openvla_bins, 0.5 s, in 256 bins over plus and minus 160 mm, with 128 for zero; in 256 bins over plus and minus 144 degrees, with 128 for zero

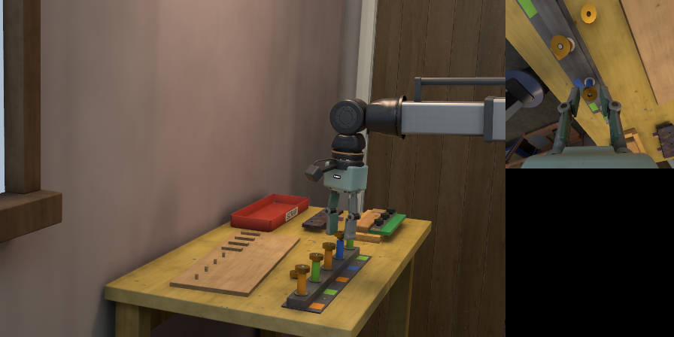R 177 123 1520, -7 99 15, -68 -16 71, 34. Camera 1220, 4 -99 -17

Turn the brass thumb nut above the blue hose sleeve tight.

128 128 128 130 76 119 91
